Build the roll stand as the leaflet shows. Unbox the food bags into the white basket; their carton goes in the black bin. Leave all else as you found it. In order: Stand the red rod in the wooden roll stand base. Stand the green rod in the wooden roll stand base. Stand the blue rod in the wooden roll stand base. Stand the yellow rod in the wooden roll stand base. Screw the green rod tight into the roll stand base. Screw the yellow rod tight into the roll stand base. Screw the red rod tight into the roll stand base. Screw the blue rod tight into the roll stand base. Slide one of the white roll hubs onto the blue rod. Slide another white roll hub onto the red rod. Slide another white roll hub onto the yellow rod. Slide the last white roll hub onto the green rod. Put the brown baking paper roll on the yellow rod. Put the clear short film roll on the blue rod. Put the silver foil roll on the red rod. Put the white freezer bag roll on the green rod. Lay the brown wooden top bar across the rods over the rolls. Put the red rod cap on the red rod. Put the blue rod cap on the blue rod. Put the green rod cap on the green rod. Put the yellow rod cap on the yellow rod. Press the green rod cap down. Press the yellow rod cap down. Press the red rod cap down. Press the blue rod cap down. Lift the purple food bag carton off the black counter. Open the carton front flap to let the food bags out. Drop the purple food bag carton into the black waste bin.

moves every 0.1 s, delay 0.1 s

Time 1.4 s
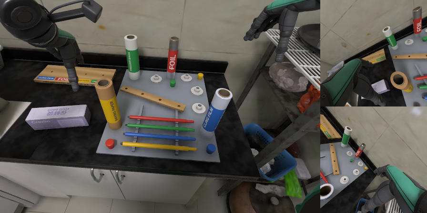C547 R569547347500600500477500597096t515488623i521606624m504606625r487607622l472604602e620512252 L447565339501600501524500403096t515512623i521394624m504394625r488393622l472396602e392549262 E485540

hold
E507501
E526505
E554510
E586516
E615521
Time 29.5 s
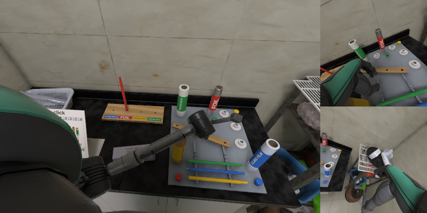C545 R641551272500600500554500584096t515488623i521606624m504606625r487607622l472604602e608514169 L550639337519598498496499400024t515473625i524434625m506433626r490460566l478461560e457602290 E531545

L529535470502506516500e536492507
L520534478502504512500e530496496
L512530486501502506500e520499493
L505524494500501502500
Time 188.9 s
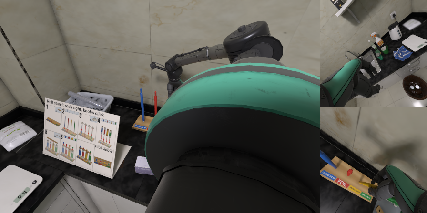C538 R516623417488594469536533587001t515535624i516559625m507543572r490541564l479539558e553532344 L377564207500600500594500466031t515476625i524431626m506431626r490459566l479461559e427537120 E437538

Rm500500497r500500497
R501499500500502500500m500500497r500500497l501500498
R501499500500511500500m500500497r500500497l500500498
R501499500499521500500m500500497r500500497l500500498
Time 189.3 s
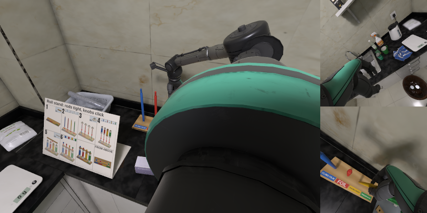C538 R516623417487595470538533587001t515535624i517559625m507543569r490540561l479539556e553532344 L377564207500600500594500466031t515476625i524431626m506431626r490459566l479461559e427537120 E437538

R501499499499527501500
R502499499500528501500t505527488m500500497r500501497l500501498
R501499499500518500500
R501499499499507500500t508528488m500500497l500501498
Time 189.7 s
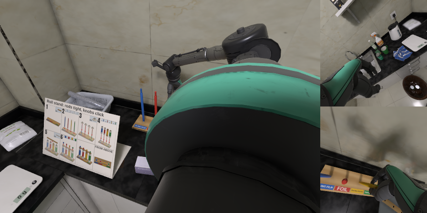C538 R516623417477595477566533568001t512535624i517558625m507544565r490541558l479540553e552534344 L377564207500600500594500466031t515476625i524431626m506431626r490459566l479461559e427537120 E437538

hold
Rm500501499r500501499l500501499
hold
hold
R501499499499511500500t510528488i504474488m500501499r499501499
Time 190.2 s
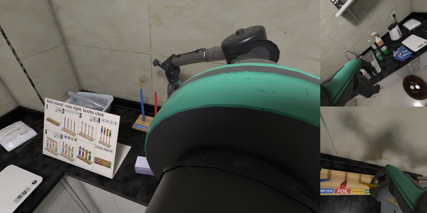C538 R516623417476594477568533566001t512535624i517558625m507544563r490542556l478542551e552534344 L377564207500600500594500466031t515476625i524431626m506431626r490459566l479461559e427537120 E437538

R501499499499521500500
R501499499499517500500
hold
Rt512528488i505475489r500501500
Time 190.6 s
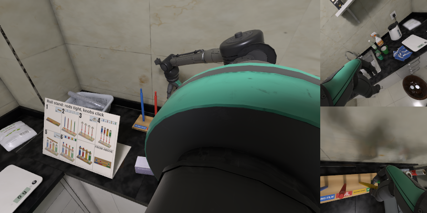C538 R516623417473595482579533551002t511535624i516558625m507545562r490543556l478542551e551536345 L377564207500600500594500466031t515476625i524431626m506431626r490459566l479461559e427537120 E437538

R501499499500501501500
hold
hold
R501499499498507500500
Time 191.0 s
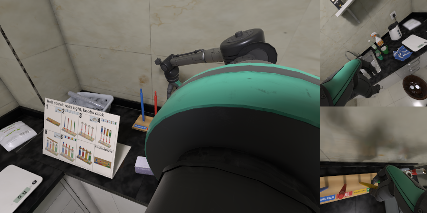C538 R516623417472595483579533551002t512535624i516558625m507545562r490543556l478542551e551535345 L377564207500600500594500466031t515476625i524431626m506431626r490459566l479461559e427537120 E437538

R501499499499513500500
R501499499499511501500t512529487
hold
hold
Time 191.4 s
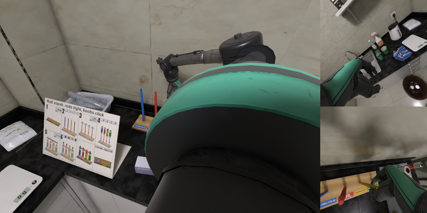C538 R517623417470594487585533541002t512535624i516558625m507545562r490543556l478542551e551537345 L377564207500600500594500466031t515476625i524431626m506431626r490459566l479461559e427537120 E437538

R500497499499501500500t511522491i504481492
R500496499t504508498i501493498
Rt499499500i499500500
Rt499498500i498501500
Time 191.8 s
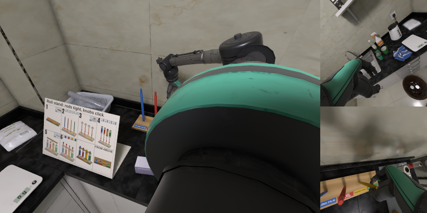C538 R516623417470594487585533540004t511533624i517560626m507545562r490543556l478542551e551537345 L377564207500600500594500466031t515476625i524431626m506431626r490459566l479461559e427537120 E437538

Rt500498500i499501500
Rt501498499i499502499
Rt501495500i498504499m500500502r500499501l500499501
Rt502496500i498505499m500497504r500500503l500500503
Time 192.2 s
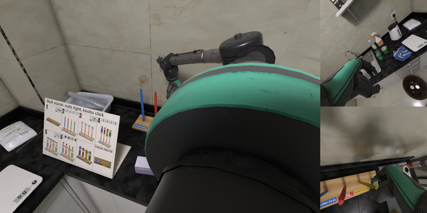C538 R516622417470594486585533540010t512529624i515563625m507545563r490543557l478541552e551537345 L377564207500600500594500466031t515476625i524431626m506431626r490459566l479461559e427538120 E437538

Rt502498500i499503500m500499504r500499504l500499504
R500494500t502500500m500499507r500499503
R500486500r500497504l501498504
R500475500r500498504
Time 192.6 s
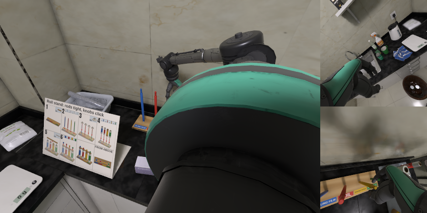C538 R516619417470594486585533540011t514528624i515566625m507543571r490540562l478539557e551535344 L377564207500600500594500466031t515476625i524431626m506431626r490459566l479461559e427537120 E437538

R500467499t501500500m499501503r500498503l501499503
R501461500m499500502r500500502
R500459500m500500502r500500502
R500471500m500500502l500500501
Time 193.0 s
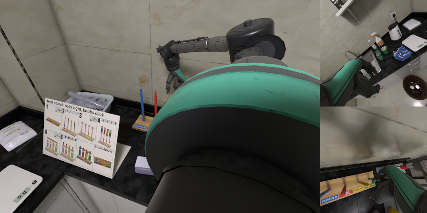C538 R516605417470594486585533540011t515528624i515566625m506543573r490540565l479539559e553528343 L377564207500600500594500466031t515476625i524431626m506431626r490459566l479461559e427538120 E437538

R500487500r500501501
hold
hold
hold
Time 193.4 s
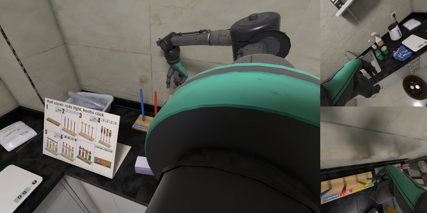C538 R516602417470594486585533540011t515528624i515566625m506543574r490540566l478539560e554527343 L377564207500600500594500466031t515476625i524431626m506431626r490459566l479461559e427538120 E437538

hold
B501499503
B504497516
B508495533
B511493545
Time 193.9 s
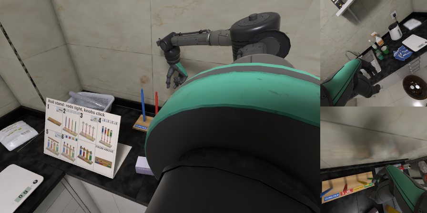C538 R516601418469594486585534540011t515528624i515566625m506543574r490540566l478539560e551527345 L377564207500600500594500466031t515476625i524431626m506431626r490459566l479461559e428538120 E437538

B511492544
B508494530
hold
hold
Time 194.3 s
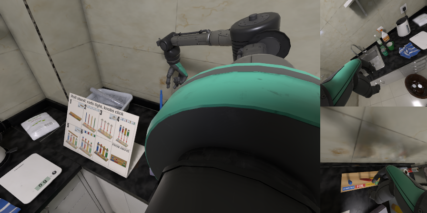C538 R517602417470594486585533540011t515528624i515566625m506543574r490540566l478539560e554527341 L377564207500600500594500466031t515476625i524431626m506431626r490459566l479461559e428537119 E437538

hold
hold
hold
hold
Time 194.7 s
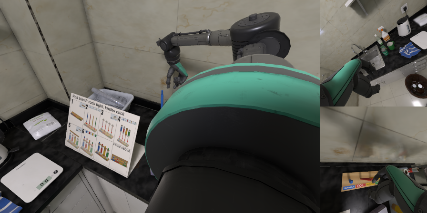C538 R516601418469594486585533540011t515528624i515566625m506543574r490540566l478539560e553527344 L376564208500600501594500466031t515476625i524431626m506431626r490459566l479461559e426538121 E437538

R499501503500484500500
R501500502500466500500
R503498501500455500500
R502499500500452500500
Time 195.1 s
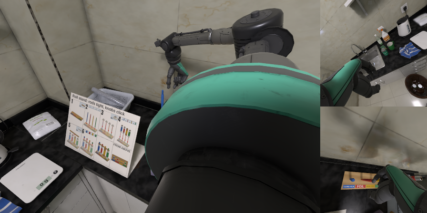C538 R517602417475594477569534564011t515528624i515566625m506543574r490540566l478539560e555523341 L377564207500600500594500466031t515476625i524431626m506431626r490459566l479461559e427537120 E437538

R501499501500450500500
R501500502500450500500
R501500502500450500500
R500501501500450500500
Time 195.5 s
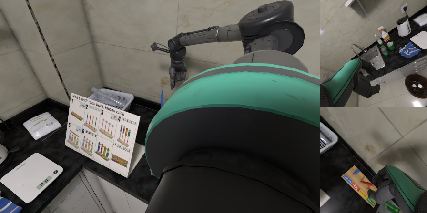C538 R518602418496594466512534593011t515528624i515566625m506543574r490540566l478539560e558522340 L377564207500600500594500466031t515476625i524431626m506431626r490459566l479461559e427537120 E437538

R500500500500449500500
R501500499500449500500
R502499499500450500500
R501500499500450500500
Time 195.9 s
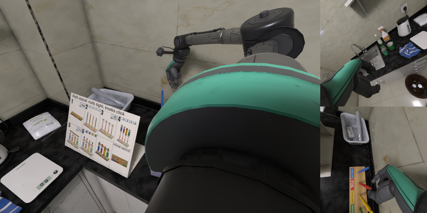C538 R519602418522594473442535573011t515528624i515566625m506543574r490540566l478539560e558527340 L377564207500600500594500466031t515476625i524431626m506431626r490459566l479461559e427537120 E437538

R502500499500449500500
R502500498500449500500
R502500498500449500500
R503500498500449500500
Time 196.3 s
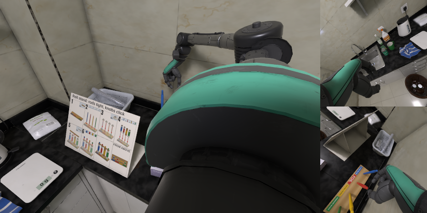C538 R521602418534594494408535517011t515528624i515566625m506543574r490540566l478539560e554533343 L377564207500600500594500466031t515476625i524431626m506431626r490459566l479461559e427537120 E437538

R503499498500449500500
R504500498500450499500
R504500498500450499500
R505500498500449500500
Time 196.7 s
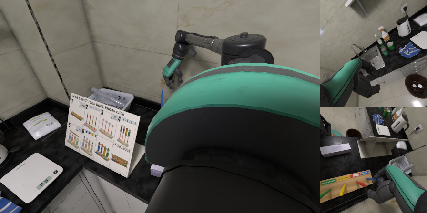C538 R522602418531594518419535452011t515528624i515566625m506543574r490540566l478539560e548539346 L377564207500600500594500466031t515476625i524431626m506431626r490459566l479461559e427537120 E437538

R505500498500450500500
R505501499500452500500
R504505499500461499500
R503509500500473499500
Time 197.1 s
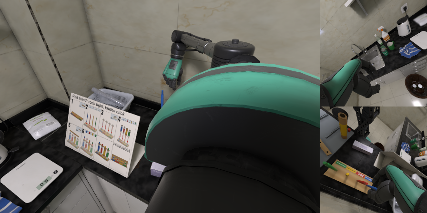C538 R523603418513594532465535413011t515528624i515566625m506543574r490540566l478539560e544542347 L377564207500600500594500466031t515476625i524431626m506431626r490459566l479461559e427538120 E437538

R502513500500486499500
R500514500
R500511500500499500500
R500507500
